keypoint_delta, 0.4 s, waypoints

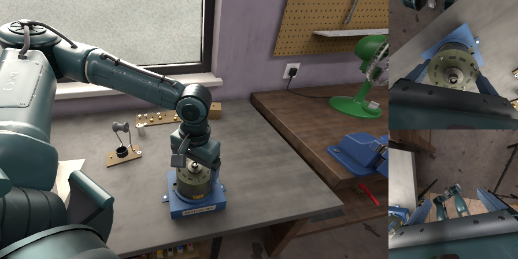R 395 241 37, 0 100 1, 57 0 -82, 110. L 2 373 297, 1 100 1, -83 0 56, 99. Base. Camera 474, 0 61 79, 100 0 0

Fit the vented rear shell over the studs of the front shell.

R500500501500500500500500500 L499500501492501503510499491 B500500500
